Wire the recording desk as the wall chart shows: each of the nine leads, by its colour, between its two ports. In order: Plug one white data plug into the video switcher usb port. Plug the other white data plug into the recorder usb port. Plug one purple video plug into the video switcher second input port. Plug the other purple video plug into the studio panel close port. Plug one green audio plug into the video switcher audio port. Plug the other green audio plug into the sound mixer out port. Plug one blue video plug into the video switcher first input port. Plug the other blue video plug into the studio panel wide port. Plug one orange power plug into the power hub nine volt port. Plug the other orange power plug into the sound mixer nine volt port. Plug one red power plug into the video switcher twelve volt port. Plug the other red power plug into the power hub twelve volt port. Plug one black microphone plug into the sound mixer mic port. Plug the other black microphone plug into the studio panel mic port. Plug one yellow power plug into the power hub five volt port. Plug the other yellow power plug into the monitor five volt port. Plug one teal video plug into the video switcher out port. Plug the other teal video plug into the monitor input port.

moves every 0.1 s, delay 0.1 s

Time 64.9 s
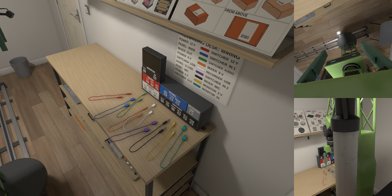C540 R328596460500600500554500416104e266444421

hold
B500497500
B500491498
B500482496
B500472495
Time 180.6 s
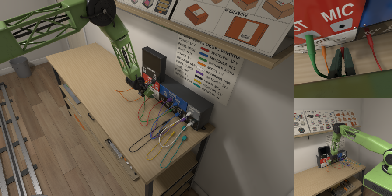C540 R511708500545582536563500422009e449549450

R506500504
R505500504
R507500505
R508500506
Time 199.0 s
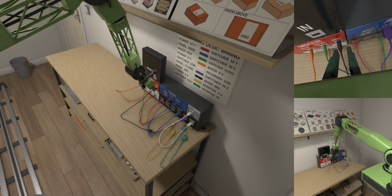C540 R511687490547582533558500418023e448527442

R490507458500516500500
R490509458500517500500
R491510458499517500500
R491510459499517500500
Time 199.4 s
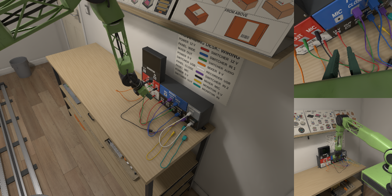C540 R507690471554582521536500407023e450526440

R491509460500517500500
R490509460500517500500
R490509460500517500500
R490509460499517500500
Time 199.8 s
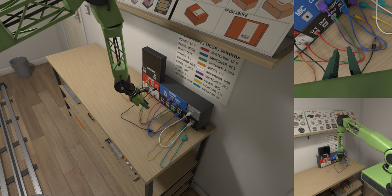C540 R503694453557582507510501401023e452528438

R490510460499517500500
R489512459500517500500
R488514457500517501500
R492517467500515500500
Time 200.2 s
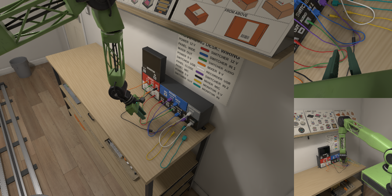C540 R498699434557582492484501401023e455532435

R497521484499512500500
R500518497499508500500
R501509500
hold
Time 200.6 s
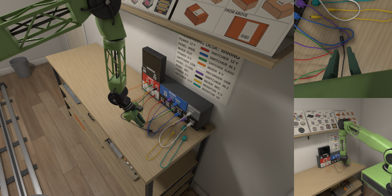C540 R498706430555582484472500404023e457539436

hold
hold
hold
R498504503500506500492
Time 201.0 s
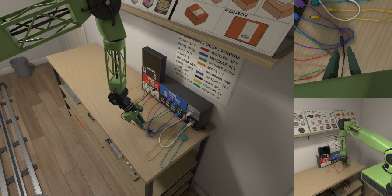C540 R498706430555582484472500404023e457538436

R497510504500512500500
R497514503500513500500
R498516500500511500500
R499514499500507500500
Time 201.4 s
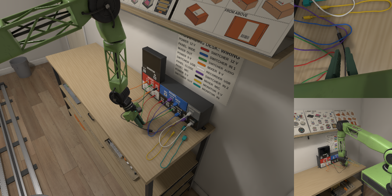C540 R497711431552582475456500410015e455544441

R500511500
R500507500
R500504500
hold
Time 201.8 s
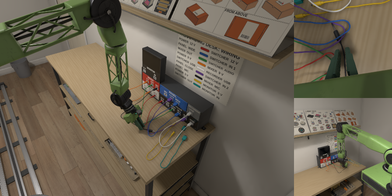C540 R497715431551582473454500411015e456548441

R500500500
R500500500500500500485
R501501500
hold
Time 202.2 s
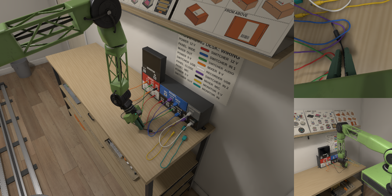C540 R497715431551582473454500411003e456548441

hold
hold
hold
hold
